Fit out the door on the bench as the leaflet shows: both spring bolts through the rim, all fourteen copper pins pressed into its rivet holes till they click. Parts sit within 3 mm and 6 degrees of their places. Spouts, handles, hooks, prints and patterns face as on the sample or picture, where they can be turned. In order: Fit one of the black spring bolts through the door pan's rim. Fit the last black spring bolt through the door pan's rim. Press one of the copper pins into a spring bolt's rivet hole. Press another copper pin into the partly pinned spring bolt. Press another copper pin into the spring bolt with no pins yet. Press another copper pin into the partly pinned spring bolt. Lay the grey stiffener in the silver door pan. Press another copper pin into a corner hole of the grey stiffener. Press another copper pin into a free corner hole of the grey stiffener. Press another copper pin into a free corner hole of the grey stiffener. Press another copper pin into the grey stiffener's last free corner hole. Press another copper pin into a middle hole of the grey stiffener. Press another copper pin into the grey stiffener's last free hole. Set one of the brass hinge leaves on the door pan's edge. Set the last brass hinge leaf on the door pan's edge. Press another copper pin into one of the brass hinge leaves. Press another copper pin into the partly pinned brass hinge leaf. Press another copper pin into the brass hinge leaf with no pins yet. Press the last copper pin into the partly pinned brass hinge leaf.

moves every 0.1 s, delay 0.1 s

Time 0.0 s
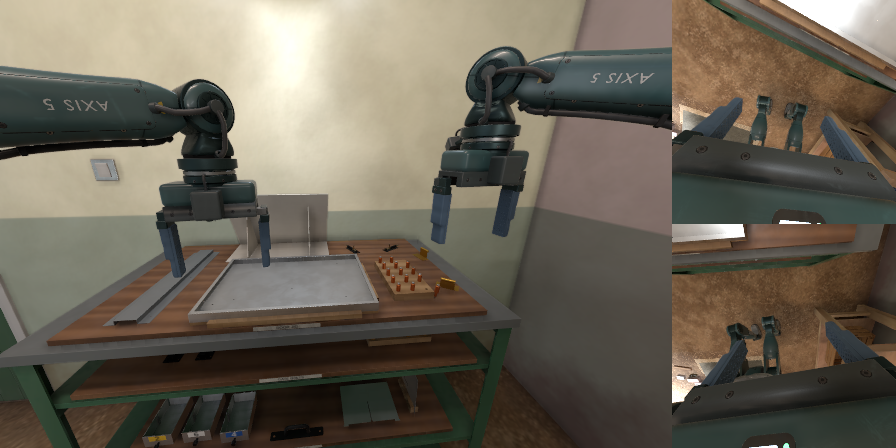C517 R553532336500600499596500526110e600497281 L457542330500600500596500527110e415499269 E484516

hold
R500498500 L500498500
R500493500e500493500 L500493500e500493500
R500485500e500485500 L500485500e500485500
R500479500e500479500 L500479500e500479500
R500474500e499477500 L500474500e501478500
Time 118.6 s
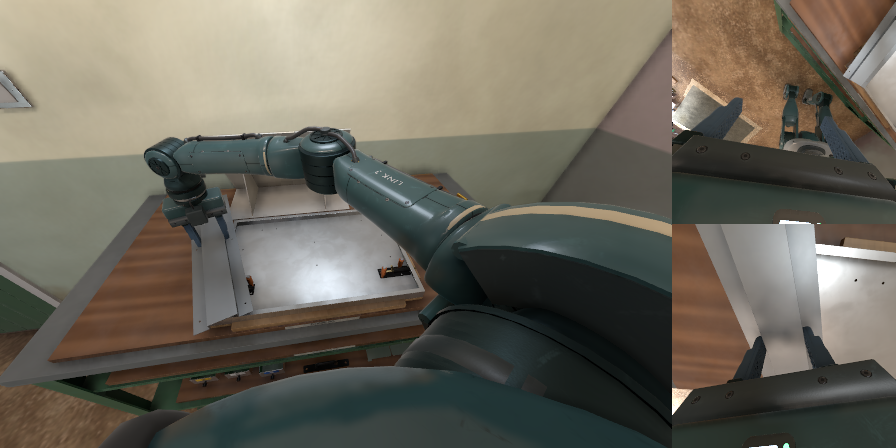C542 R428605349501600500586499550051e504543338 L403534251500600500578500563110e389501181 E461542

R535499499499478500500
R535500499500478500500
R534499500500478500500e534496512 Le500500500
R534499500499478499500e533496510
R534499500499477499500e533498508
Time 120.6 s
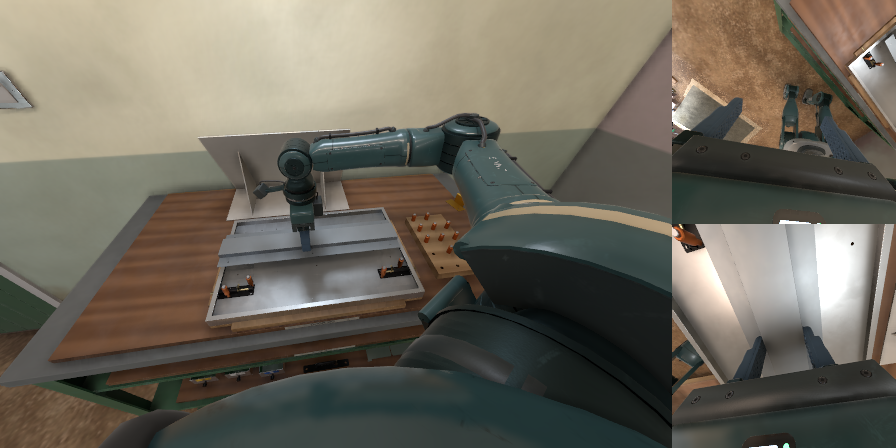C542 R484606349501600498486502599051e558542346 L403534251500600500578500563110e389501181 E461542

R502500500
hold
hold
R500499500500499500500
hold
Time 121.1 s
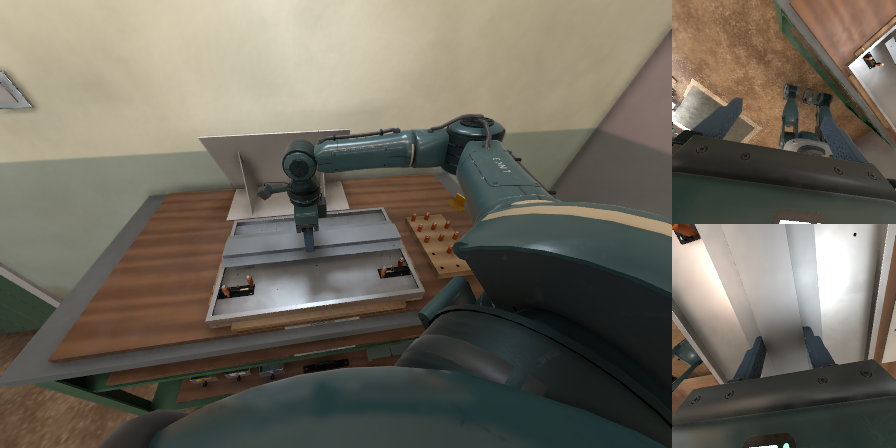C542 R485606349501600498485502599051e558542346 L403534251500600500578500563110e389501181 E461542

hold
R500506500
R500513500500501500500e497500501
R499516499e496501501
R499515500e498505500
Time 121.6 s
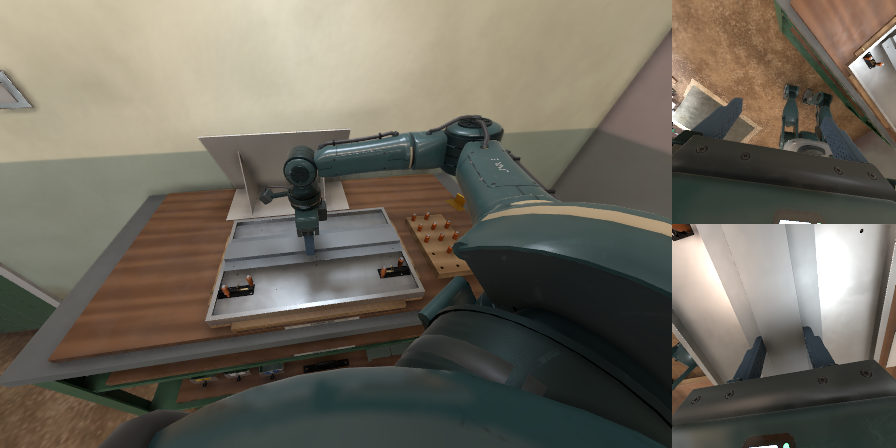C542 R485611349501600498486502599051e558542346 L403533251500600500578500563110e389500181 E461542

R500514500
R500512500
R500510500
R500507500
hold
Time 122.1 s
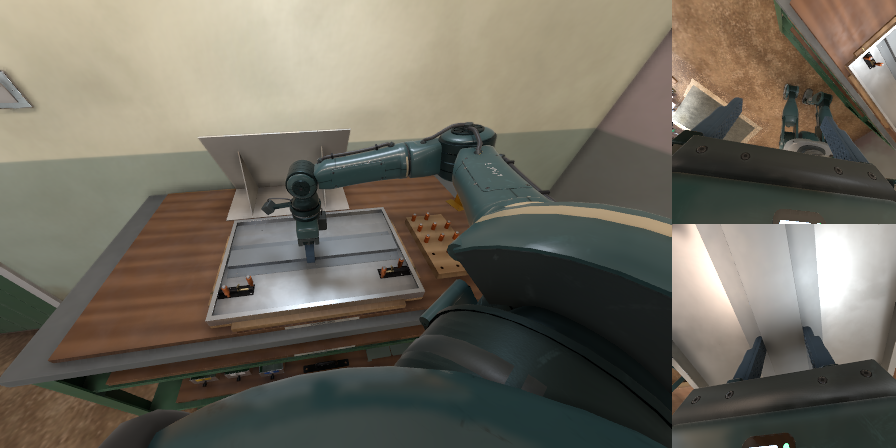C542 R485617349501600498486502599051e557546346 L403534251500600500578500563110e389501181 E461542

hold
hold
R500500500
hold
hold
R500499500
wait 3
R500500500500500500510
R500500500500500500509
hold
hold
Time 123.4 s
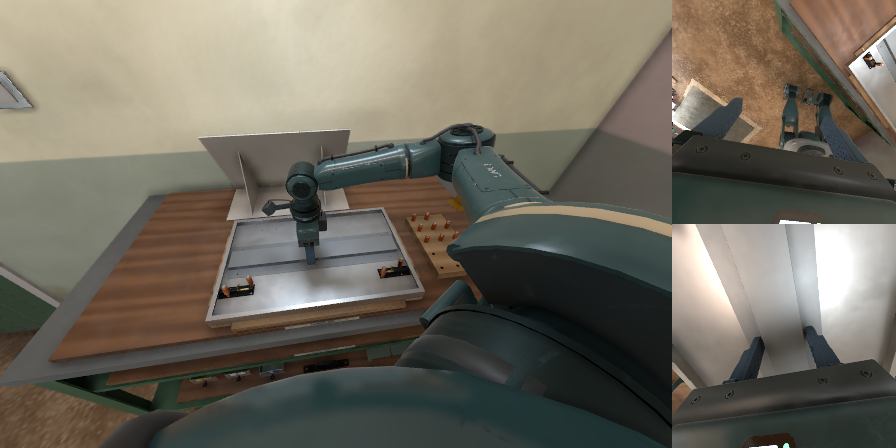C542 R485617349501600498486502599060e557546346 L403534251500600500578500563110e389501181 E461542

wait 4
R500498500
R500494500
R500487500
R500479500
R500476500
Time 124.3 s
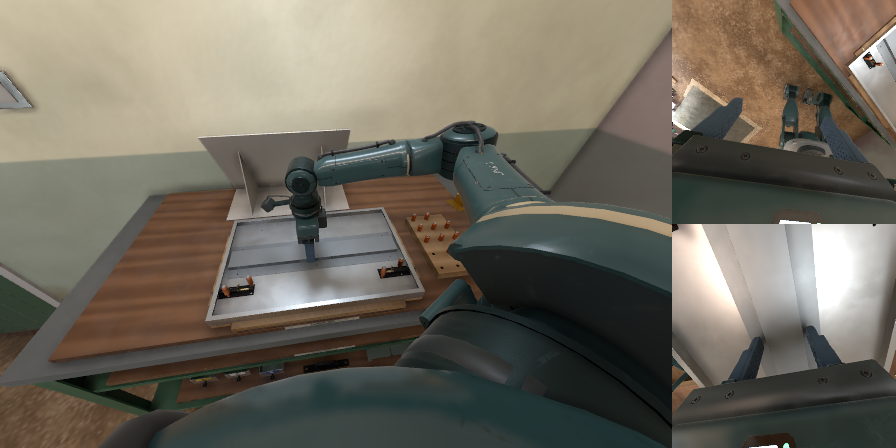C542 R485612349501600498486502599060e558544346 L403534251500600500578500563110e389501181 E461542

R500479499
R500486500
R500493500
hold
hold
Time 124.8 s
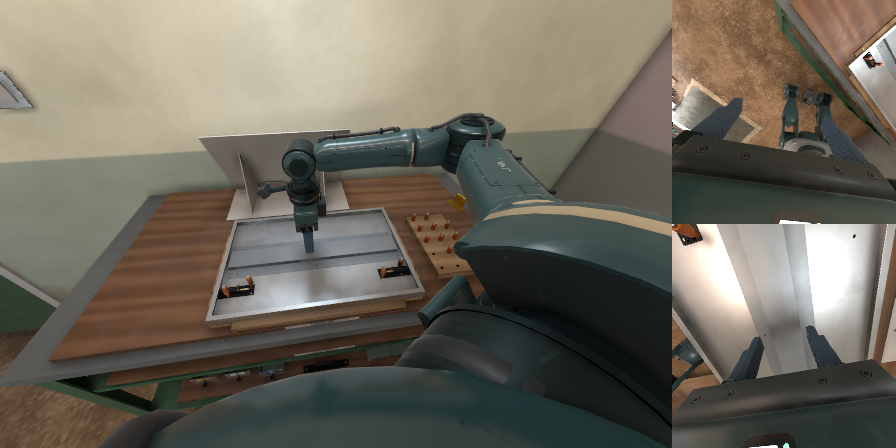C542 R485605349501600498486502599060e558542346 L403534251500600500578500563110e389501181 E461542

R506497500500500500461
R513494500500501500500
R517494500500503500500
R520497500500506500500
R522499500500509500500
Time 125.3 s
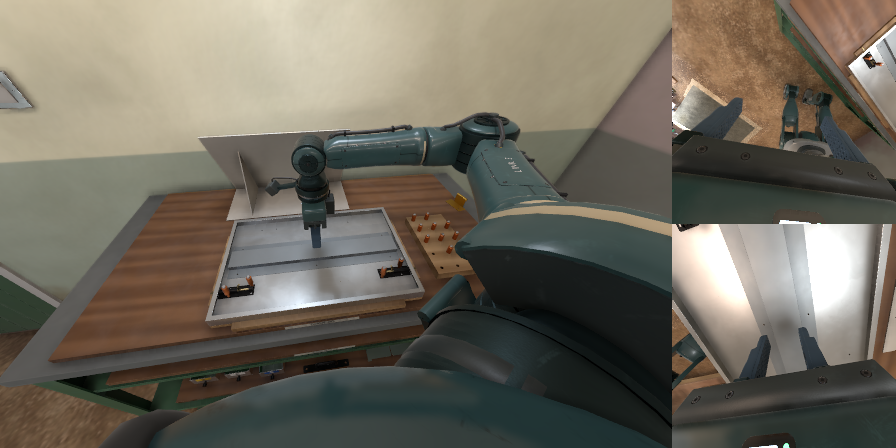C542 R493603348501600498493502600027e565541344 L403534251500600500578500563110e389501181 E461542

R524500500500512500500
R528500500500515500500
R532500500500517499500
R533500500500518499500
R533500500500518500500
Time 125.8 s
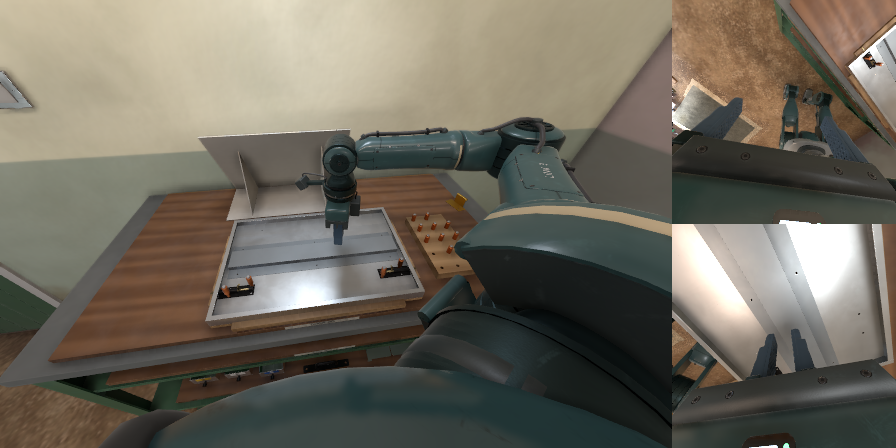C542 R507603348501600499518501598021e580542338 L403534251500600500578500563110e389501181 E461542

R533500500500519500500
R533500499500519500500
R533500500500518500500
R534500500500518500500
R534501500500518499500
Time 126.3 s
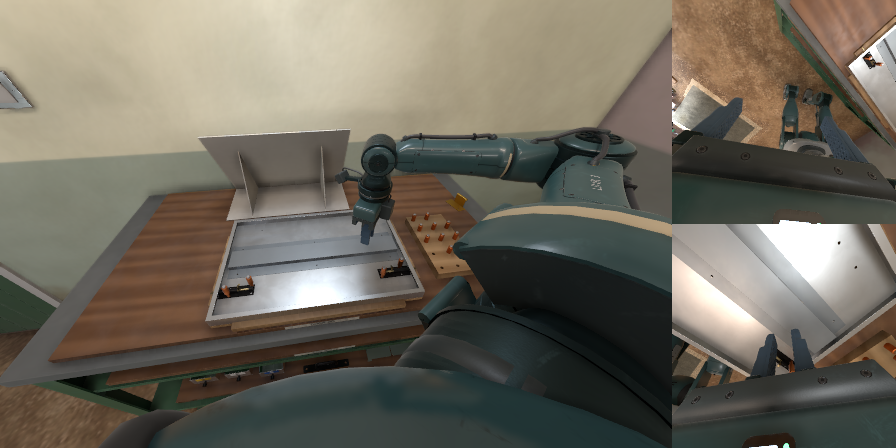C542 R524603348500600499551501586021e595542326 L403534251500600500578500563110e389501181 E461542

R533501500499518499500
R533500500499518500500
R533500500500518500500
R533500499500518500500e519503472
R533500500500518500500e517505472 Le500502501
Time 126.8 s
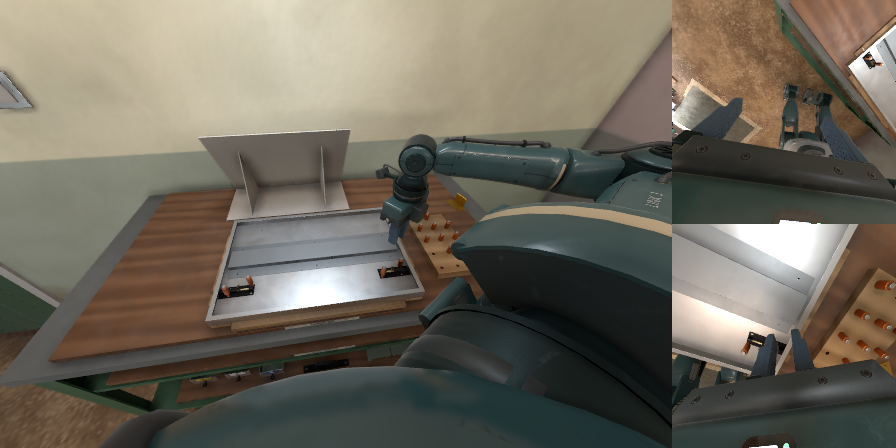C542 R542603348500600498577501564021e607542312 L403533251500600500578500563110e389501181 E461542

R534500500500518499500
R534500500500519499500
R533501499500519500500
R533500500500518500500
R532500500500517500500e508502476
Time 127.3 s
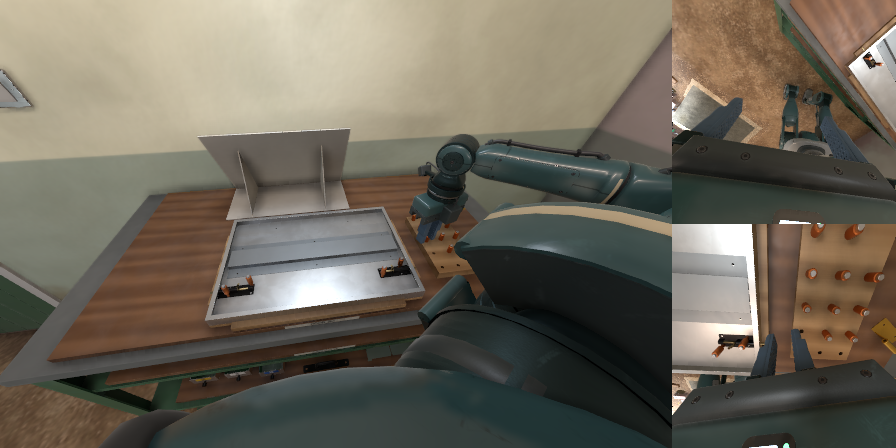C542 R560603347500600498594500535021e614542297 L403533251500600500578500563110e389501181 E461542

R531501500500516499500e507504478
R529503500500513499500
R526506499500510500500
R519513499500506500500
R511520500
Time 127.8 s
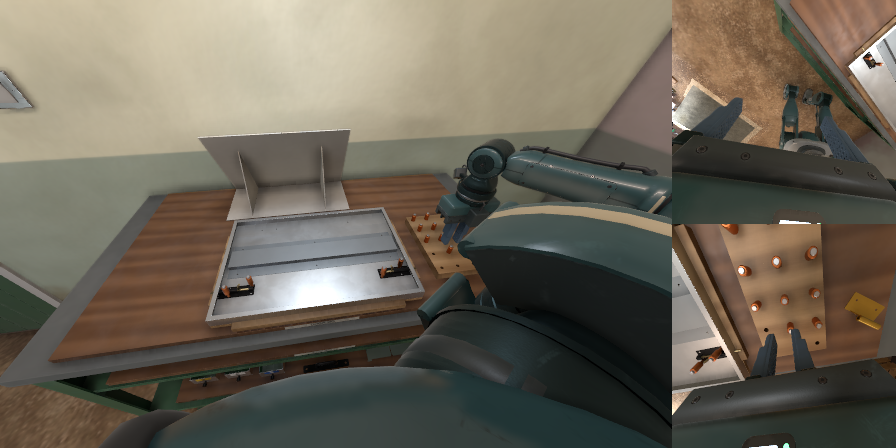C542 R574606347500600498599500514021e617544287 L403534251500600500578500563110e388501181 E461542

R504522501
R501518501
R499510500
hold
hold
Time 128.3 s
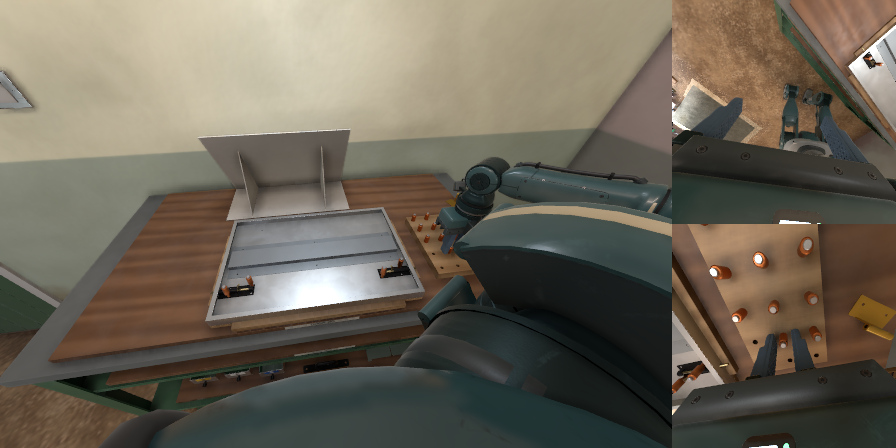C542 R575614347501600498599500513021e617543288 L403534251500600500578500563110e388501181 E461542

R500500500
hold
hold
R500500500500500500479
hold
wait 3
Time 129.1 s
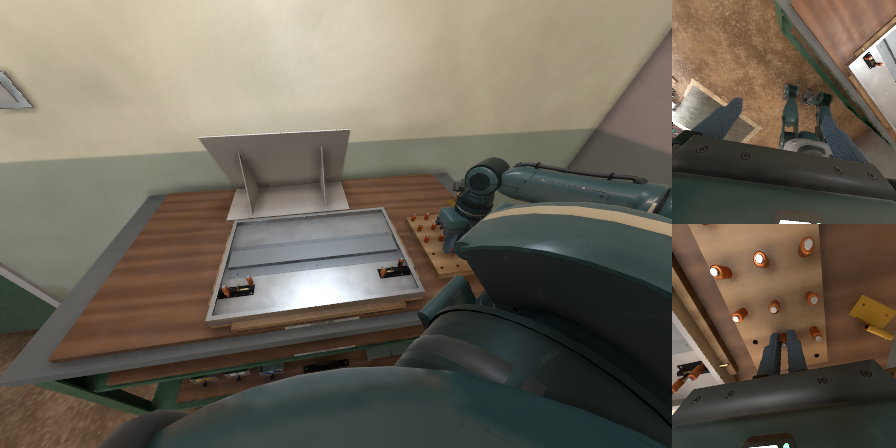C542 R575614347501600498599500513010e617543288 L403534251500600500578500563110e388501181 E461542

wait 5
R500496500
R500488500
R500479499e500503497
R498470499e500504498
R491470499
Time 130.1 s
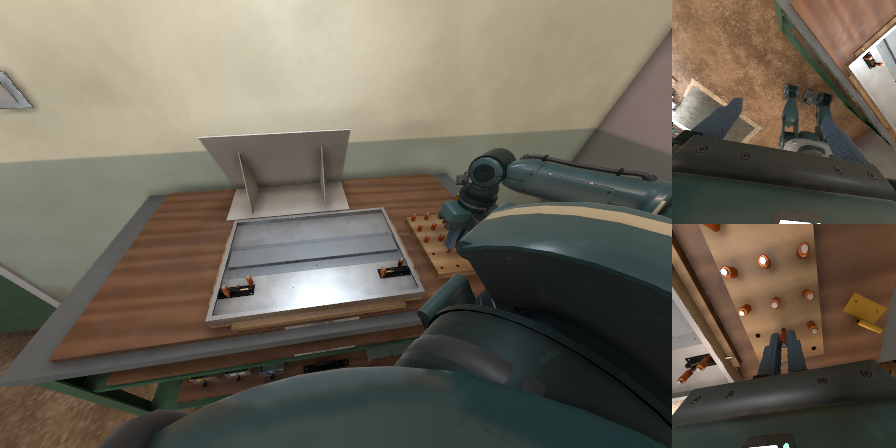C542 R574605347500600498599500514010e617544287 L403534251500600500578500563110e388501181 E461542

R479478499
R467488499
R458496499
R453499498
R451500498
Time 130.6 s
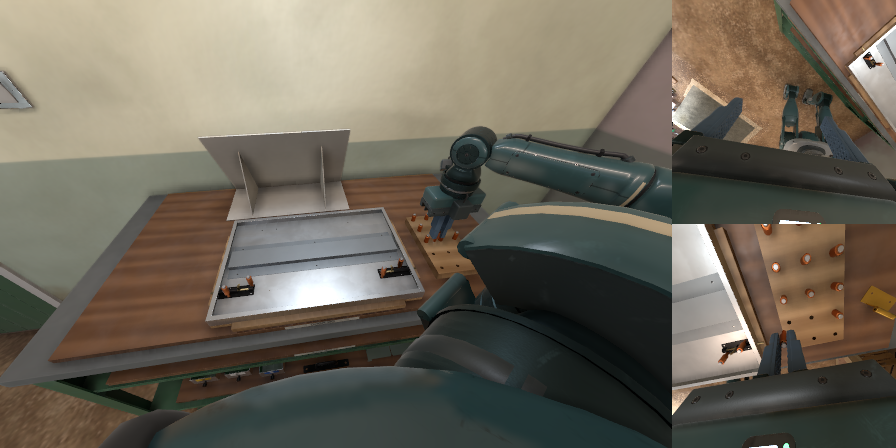C542 R557599346501600498599499514010e613543299 L403534251500600500578500563110e388501181 E461542

R455501498
R463502498
R472506498
R479513499
R486519500
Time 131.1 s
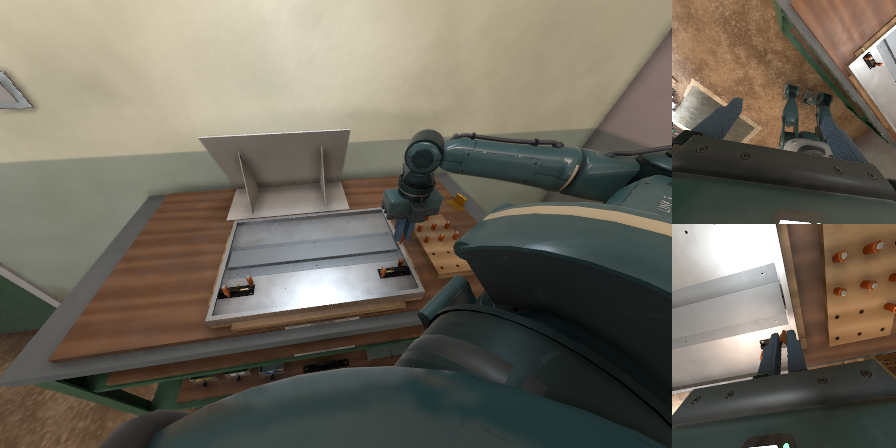C542 R539602346502600498599499513010e605542314 L403534251500600500578500563110e388501181 E461542

R494521500
R499516500
R500507500
R500502500
hold
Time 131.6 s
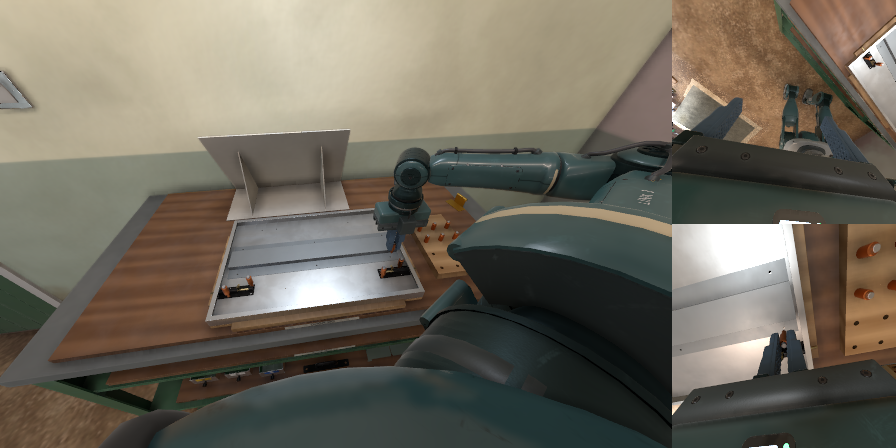C542 R537609346501600498599499513010e604542316 L403534251500600500578500563110e388501181 E461542

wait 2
R500503500
R500507500
R501509500
R501510500
R501510499499499500500
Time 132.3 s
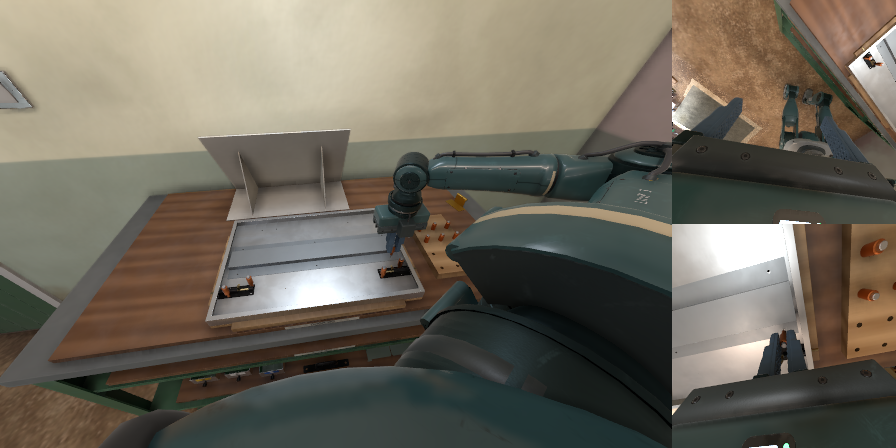C542 R537611346501600498599499513010e604542316 L403534251500600500578500563110e388501181 E461542

R502511498
R502510498
R502507498
R501504499
R500501499
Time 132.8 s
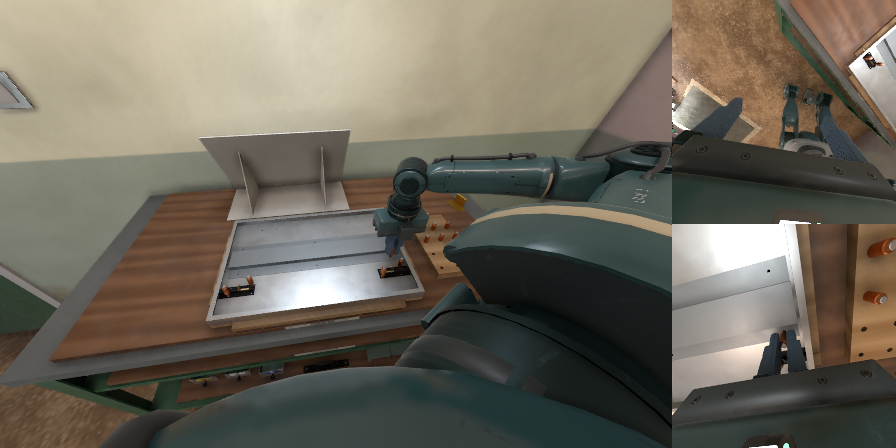C542 R537613346501600498599499514010e604542317 L403534251500600500578500563110e388501181 E461542

R500501499500500500500
hold
hold
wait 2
R500501500499500500511
hold
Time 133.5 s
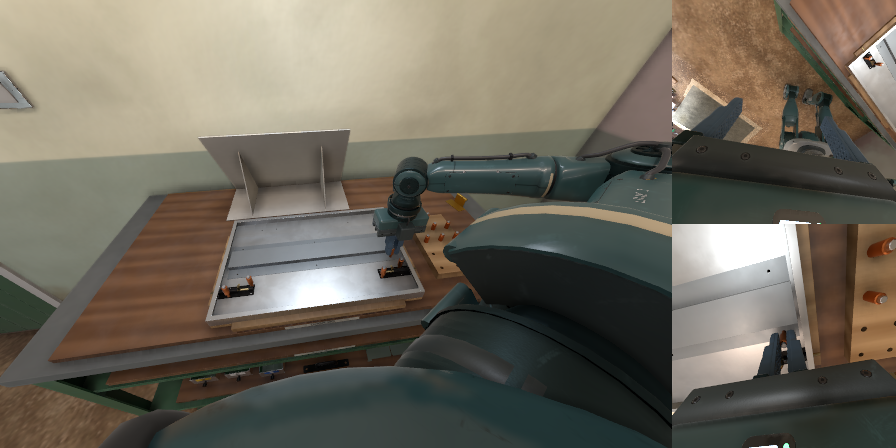C542 R537613346501600499599499514010e604542317 L403534251500600500578500563110e388501181 E461542

hold
hold
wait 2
R500499500
R500497500
R501491500
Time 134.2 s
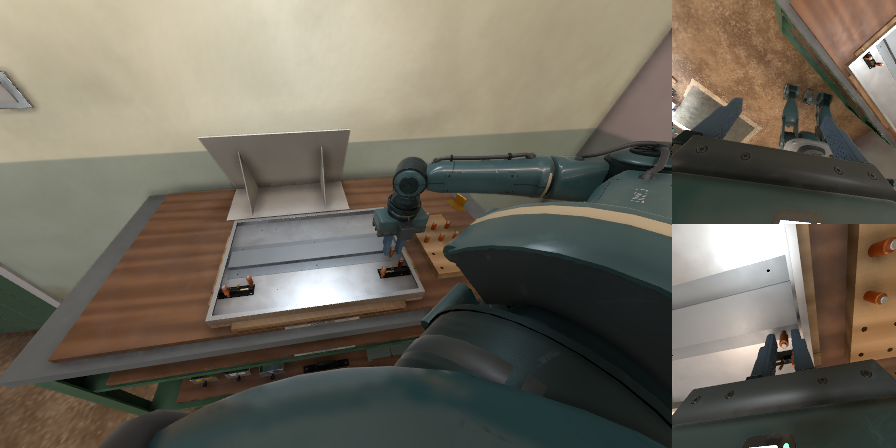C542 R537613346501600498599499514021e604542317 L403534251500600500578500563110e388501181 E461542

R501482499
R506478500
R515481501e510502486
R524488502e513504480 Le500502500
R529494502e513502476
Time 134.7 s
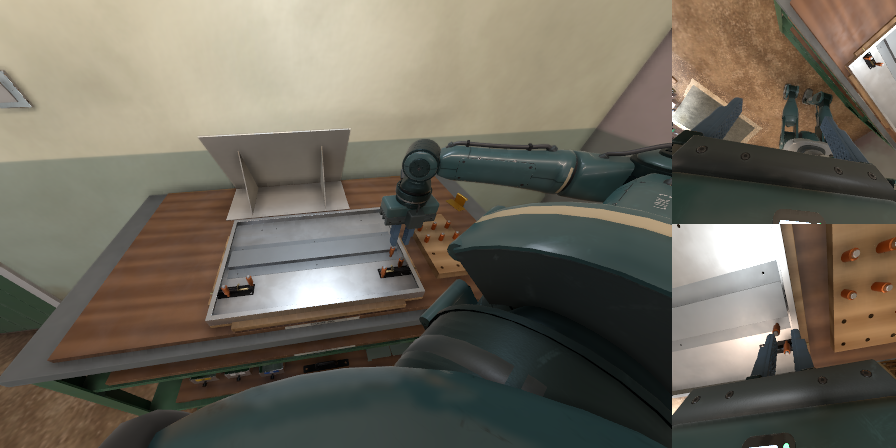C542 R543603346501600498599500514021e608542310 L403533251500600500578500563110e389501181 E461542

R535498502e515502471
R543500503
R550501503
R553500504
R549500503
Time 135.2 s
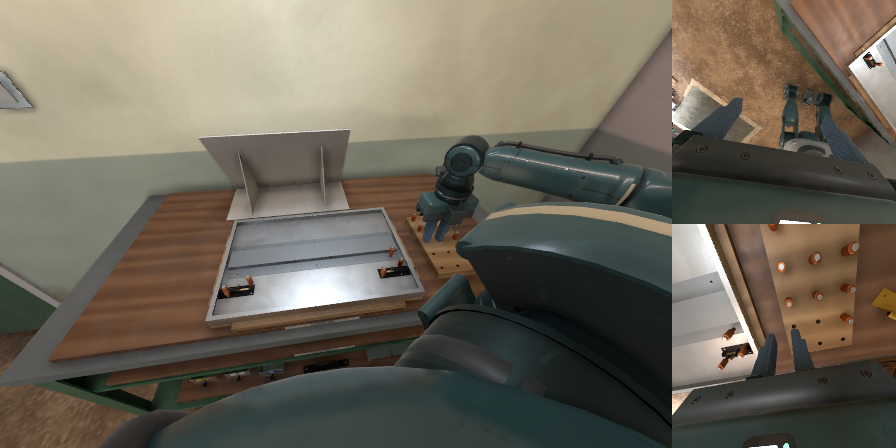C542 R566603347500600498599501514021e616543293 L403534251500600500578500563110e388501181 E461542

R541500503e506502476
R533502502
R528504502
R522510501
R514518501
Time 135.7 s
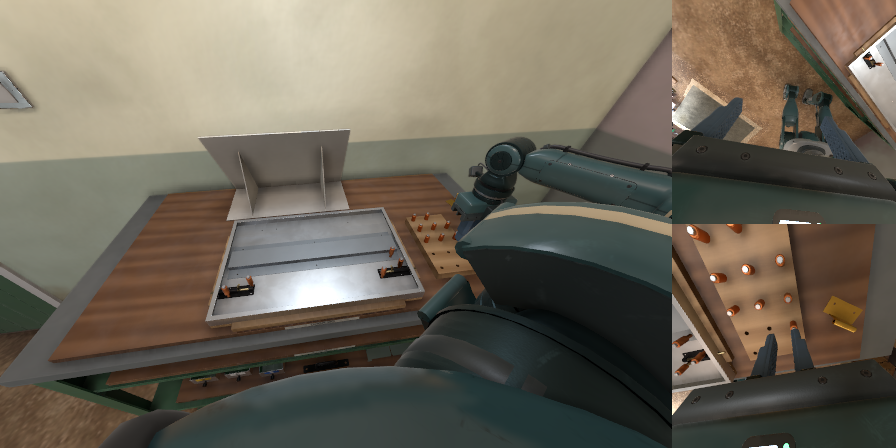C542 R584606348499600498599501514021e618543283 L403534251500600500578500563110e388501181 E461542

R507521501
R502520501
R500514500e499503503
R500507500e500504500
R500501500
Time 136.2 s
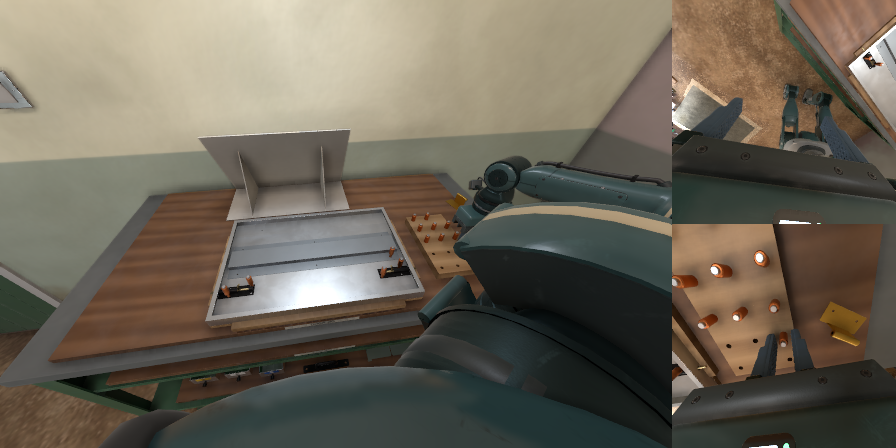C542 R585614348500600498599501514021e618544284 L403534251500600500578500563110e388501181 E461542

hold
hold
hold
R500500500500500500479
hold
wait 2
